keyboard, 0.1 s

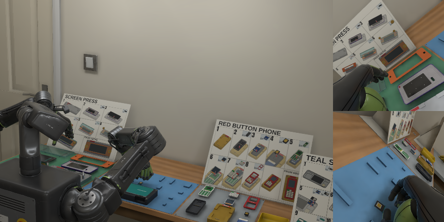R -72 709 1539, 0 100 0, 98 0 -20, 8, tips 17 31 106, 18 63 108, 6 44 75, -10 40 66, -21 39 59. L -432 580 1651, 0 100 0, -41 0 -91, 96, tips 15 12 123, 21 -106 124, 4 -106 125, -13 -107 122, -28 -104 102. Base. Camera 726, 1 25 97, 100 -6 0

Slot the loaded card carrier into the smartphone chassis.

R> f1 w1 x1
